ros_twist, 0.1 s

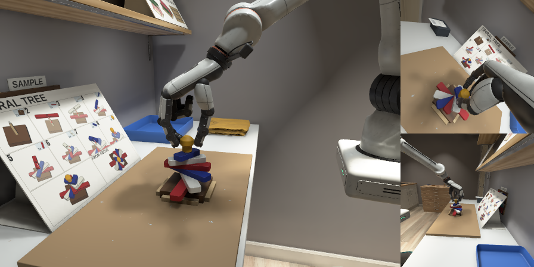R 568 325 161, -1 -1 -100, 91 42 -1, 29, tips 30 39 177, 29 94 179, 0 83 177, -14 59 87, -31 57 79. Base. Camera 310 901 354, 35 -90 -28, -93 -36 0

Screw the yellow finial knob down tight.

twist: {linear: {x: 0.000, y: 0.000, z: 0.000}, angular: {x: 0.00, y: 0.00, z: 0.00}}
gripper: {position: 0.032}
thumb: {thumb_x: -0.063, thumb_y: 0.009, thumb_z: 0.004}
index: {index_x: 0.053, index_y: -0.035, index_z: 0.003}
middle: {middle_x: 0.053, middle_y: 0.034, middle_z: 0.001}
ring: {ring_x: 0.000, ring_y: 0.000, ring_z: 0.000}
little: {little_x: 0.000, little_y: 0.000, little_z: 0.000}
cmd_vel: {linear: {x: 0.000, y: 0.000}, angular: {z: 0.00}}
